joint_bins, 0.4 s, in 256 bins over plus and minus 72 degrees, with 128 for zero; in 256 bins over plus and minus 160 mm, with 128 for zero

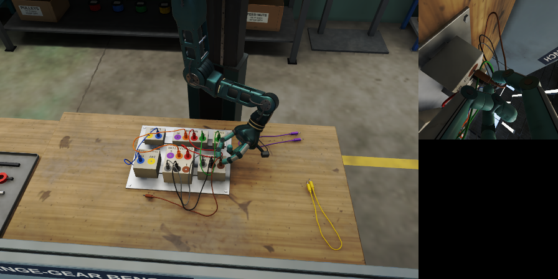R joints -88 -3 92 -30 -101 111, 269 200 941, 87 -40 -30, 27 -15 95, 26, tips 0 30 105, 15 9 152, -14 8 152. Torso joints 825. Base. Camera 901 438 1866, -58 -27 -77, -42 91 0

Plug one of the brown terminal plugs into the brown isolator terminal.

129 128 129 128 128 127 42 128 128 129 128 128 128 128 128 128 128 128 128 128
